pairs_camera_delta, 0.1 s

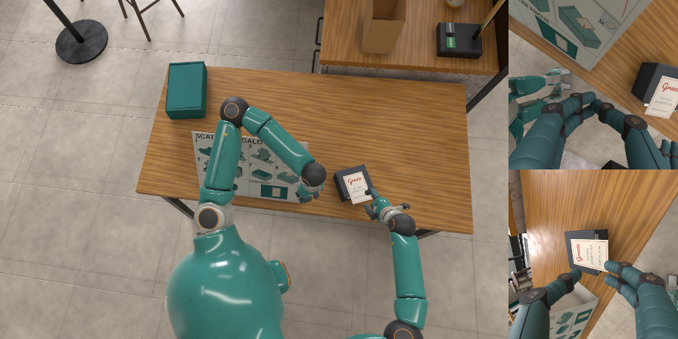R 407 108 1209, -8 -23 97, 25 94 24, 32, tips 0 -25 146, 12 24 146, -12 24 147. L 194 92 1208, 9 33 94, 91 -42 6, 0, tips 0 4 145, 12 -4 146, -12 -4 146. Base. Camera 1364, -8 -33 -94

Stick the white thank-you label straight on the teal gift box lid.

R: position x=+1 y=+3 z=+12 rotation rx=+1.7 ry=-0.6 rz=-0.5 grip=+1 thumb thumb_x=+0 thumb_y=+0 thumb_z=+0 index index_x=+0 index_y=+0 index_z=+1 middle middle_x=+0 middle_y=+1 middle_z=+0 | L: position x=+0 y=+0 z=+0 thumb thumb_x=+0 thumb_y=-2 thumb_z=-1 index index_x=+0 index_y=+2 index_z=+0 middle middle_x=+0 middle_y=+2 middle_z=+0
